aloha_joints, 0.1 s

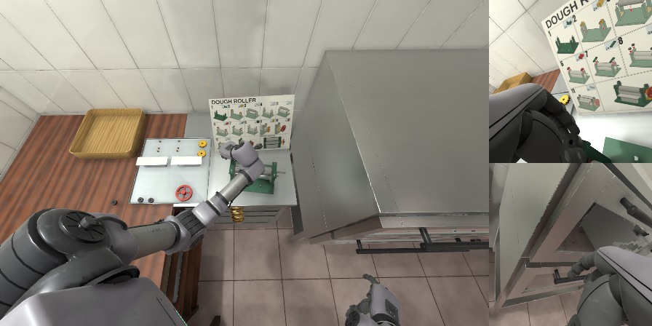R joints -15 6 125 4 -74 4, 390 -290 218, 0 0 -100, 100 0 0, 62, tips 15 -6 124, 25 99 125, 5 44 74, -11 40 66, -27 37 59. L joints 13 0 78 -37 -86 83, 485 376 157, 1 0 -100, -14 -99 0, 16, tips 15 -30 124, 22 -61 125, 5 -63 125, -12 -43 55, -28 -40 51. Torso joints 746. Base. Head 43 63. Camera 206 43 939, 33 31 -89, 68 -73 0
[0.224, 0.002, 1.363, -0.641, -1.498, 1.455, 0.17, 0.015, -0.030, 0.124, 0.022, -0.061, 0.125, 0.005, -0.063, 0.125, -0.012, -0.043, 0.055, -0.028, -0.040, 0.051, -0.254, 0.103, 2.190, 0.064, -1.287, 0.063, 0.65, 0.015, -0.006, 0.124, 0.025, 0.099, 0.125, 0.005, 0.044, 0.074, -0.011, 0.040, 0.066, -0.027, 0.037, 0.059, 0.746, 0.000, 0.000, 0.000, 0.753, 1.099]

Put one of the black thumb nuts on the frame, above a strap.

[0.219, 0.002, 1.350, -0.637, -1.478, 1.463, 0.01, 0.017, -0.049, 0.118, 0.021, -0.051, 0.122, 0.005, -0.054, 0.121, -0.012, -0.043, 0.056, -0.028, -0.041, 0.050, -0.254, 0.103, 2.189, 0.065, -1.287, 0.064, 0.65, 0.015, -0.006, 0.124, 0.025, 0.098, 0.125, 0.005, 0.044, 0.074, -0.011, 0.040, 0.066, -0.027, 0.038, 0.059, 0.746, 0.000, 0.000, 0.000, 0.753, 1.099]
